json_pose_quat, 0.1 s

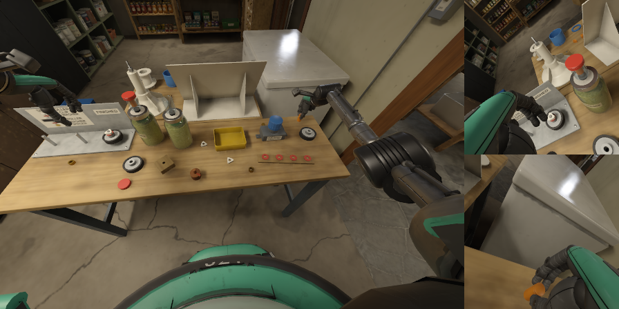R 693 -416 57, 1 -1 -100, 96 -28 1, 10, tips 15 33 124, 24 59 125, 6 58 125, -10 40 58, -21 40 52. L 513 410 265, 0 0 -100, -99 -11 0, 45, tips 15 -17 124, 23 -76 125, 6 -77 125, -10 -40 66, -21 -39 60. Base. Camera 119 -8 557, 59 -7 -81, -10 -99 1
{"right": {"position": [0.693, -0.416, 0.057], "rotation": [0.007, 0.800, 0.600, 0.002], "gripper": 0.010, "thumb": [0.015, 0.033, 0.124], "index": [0.024, 0.059, 0.125], "middle": [0.006, 0.058, 0.125], "ring": [-0.010, 0.040, 0.058], "little": [-0.021, 0.040, 0.052]}, "left": {"position": [0.513, 0.410, 0.265], "rotation": [0.001, 0.745, -0.667, 0.000], "gripper": 0.045, "thumb": [0.015, -0.017, 0.124], "index": [0.023, -0.076, 0.125], "middle": [0.006, -0.077, 0.125], "ring": [-0.010, -0.040, 0.066], "little": [-0.021, -0.039, 0.060]}, "base": [0.000, 0.000, 0.000]}

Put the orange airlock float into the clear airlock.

{"right": {"position": [0.691, -0.399, 0.099], "rotation": [0.007, 0.784, 0.620, 0.002], "gripper": 0.000, "thumb": [0.016, 0.043, 0.121], "index": [0.023, 0.054, 0.124], "middle": [0.006, 0.054, 0.123], "ring": [-0.010, 0.041, 0.057]}, "left": {"position": [0.513, 0.410, 0.266], "little": [-0.021, -0.039, 0.059]}}
